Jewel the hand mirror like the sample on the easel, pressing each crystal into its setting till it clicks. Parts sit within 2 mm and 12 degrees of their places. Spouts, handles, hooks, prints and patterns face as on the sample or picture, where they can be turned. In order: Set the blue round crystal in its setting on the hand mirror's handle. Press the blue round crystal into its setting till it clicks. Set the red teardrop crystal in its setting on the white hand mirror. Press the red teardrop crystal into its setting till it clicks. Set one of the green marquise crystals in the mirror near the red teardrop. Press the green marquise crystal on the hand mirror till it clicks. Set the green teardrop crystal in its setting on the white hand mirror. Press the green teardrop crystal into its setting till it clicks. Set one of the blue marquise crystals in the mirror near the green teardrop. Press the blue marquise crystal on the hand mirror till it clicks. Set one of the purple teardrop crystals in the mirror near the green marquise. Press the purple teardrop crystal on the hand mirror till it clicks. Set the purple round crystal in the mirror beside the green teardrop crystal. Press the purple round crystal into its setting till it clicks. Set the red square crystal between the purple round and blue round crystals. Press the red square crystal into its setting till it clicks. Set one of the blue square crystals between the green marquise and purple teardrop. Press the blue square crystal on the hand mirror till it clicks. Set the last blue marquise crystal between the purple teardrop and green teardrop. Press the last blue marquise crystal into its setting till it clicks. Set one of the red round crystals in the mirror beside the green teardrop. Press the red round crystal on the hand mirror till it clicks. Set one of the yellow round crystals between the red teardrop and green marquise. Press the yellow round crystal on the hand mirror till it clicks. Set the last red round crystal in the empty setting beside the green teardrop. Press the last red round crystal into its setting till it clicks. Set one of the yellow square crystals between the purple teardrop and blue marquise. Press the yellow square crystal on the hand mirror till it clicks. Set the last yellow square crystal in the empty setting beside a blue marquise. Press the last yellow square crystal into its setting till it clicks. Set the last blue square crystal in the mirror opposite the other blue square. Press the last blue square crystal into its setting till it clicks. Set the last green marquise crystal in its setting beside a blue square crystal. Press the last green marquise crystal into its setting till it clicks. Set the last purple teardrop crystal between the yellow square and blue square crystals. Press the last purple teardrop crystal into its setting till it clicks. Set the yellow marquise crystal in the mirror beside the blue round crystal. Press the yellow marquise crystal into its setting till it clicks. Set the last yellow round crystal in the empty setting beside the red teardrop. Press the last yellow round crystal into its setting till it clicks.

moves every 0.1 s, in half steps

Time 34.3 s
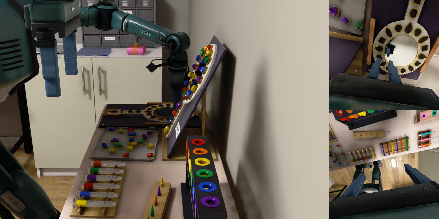C521 R459543399500600500500500400110e417515342 L510608545500600500504500600022e449538586

L432502425500508500500e495494505
L433504427500506500500e502492498
L439512437500506500500
L450520447500506502500
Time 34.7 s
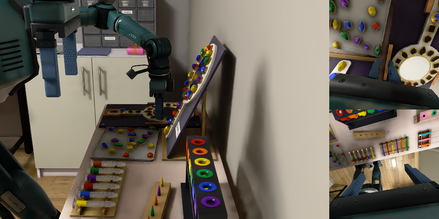C521 R459543398500600500500500400110e417515342 L496610530501600501509499600022e449537586

L465522462500504502500
L479518475
L490510488500502500500
hold
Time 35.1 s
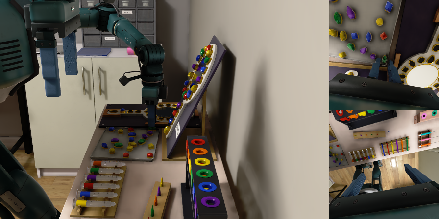C521 R459543399500600500500500400110e417515342 L492613526500600501511499599022e451539584

hold
hold
L500510502
L500520502498500502500
L500518502
